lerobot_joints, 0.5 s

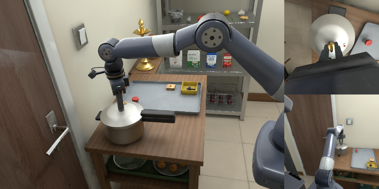R joints -15 58 35 0 86 150, 667 167 999, 0 0 -100, 71 -71 0, 20. Torso joints 505. Base. Camera 167 746 1486, 48 -71 -52, -86 -51 -10
{"j1.pos": -15.2, "j2.pos": 58.5, "j3.pos": 35.4, "j4.pos": 0.2, "j5.pos": 85.9, "j6.pos": 150.3, "grip.pos": 19, "t1.pos": 504.8, "forward.pos": 0.0, "left.pos": 0.0, "turn_left.pos": 0.0}

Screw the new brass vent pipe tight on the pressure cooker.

{"j1.pos": -15.3, "j2.pos": 58.5, "j3.pos": 35.4, "j4.pos": 0.1, "j5.pos": 86.0, "j6.pos": 169.6, "grip.pos": 30, "t1.pos": 504.8, "forward.pos": 0.0, "left.pos": -0.1, "turn_left.pos": 0.0}
